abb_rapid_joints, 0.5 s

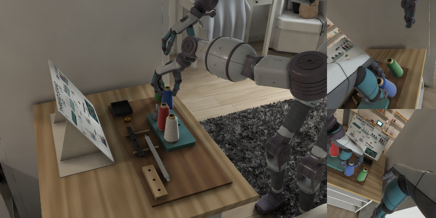R joints 38 109 -50 140 35 -50 92, 437 -483 204, 1 0 -100, 92 -39 1, 119, tips 21 -14 152, 30 130 154, 6 130 155. L joints 87 2 -92 86 47 -57 40, 614 -348 103, 0 0 -100, -61 79 0, 35, tips 21 -30 154, 34 -86 155, 9 -85 155. Torso joints 520. Camera 1340 646 807, -49 -68 -54, -81 58 0
T_ROB_R: MoveAbsJ [38.1,109.5,-50.3,139.6,34.9,-49.5,91.8], vmax, fine, tool0;
T_ROB_R: g_MoveTo 119.0;
T_ROB_R: Set_thumb [21.3,-13.5,151.9];
T_ROB_R: Set_index [29.9,129.6,153.6];
T_ROB_R: Set_middle [5.8,130.3,154.5];
T_ROB_L: MoveAbsJ [86.8,2.0,-91.5,86.5,46.7,-56.6,40.3], vmax, fine, tool0;
T_ROB_L: g_MoveTo 35.2;
T_ROB_L: Set_thumb [21.5,-30.1,153.9];
T_ROB_L: Set_index [33.9,-86.3,154.7];
T_ROB_L: Set_middle [8.9,-85.2,155.1];
Set_torso [519.7];

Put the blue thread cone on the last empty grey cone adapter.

T_ROB_R: Set_thumb [21.3,-13.4,152.0];
T_ROB_R: Set_index [30.0,129.5,153.6];
T_ROB_R: Set_middle [5.7,130.2,154.5];
T_ROB_L: g_MoveTo 18.3;
T_ROB_L: Set_thumb [21.7,-42.5,150.8];
T_ROB_L: Set_index [32.9,-79.8,153.2];
T_ROB_L: Set_middle [8.9,-79.1,152.3];
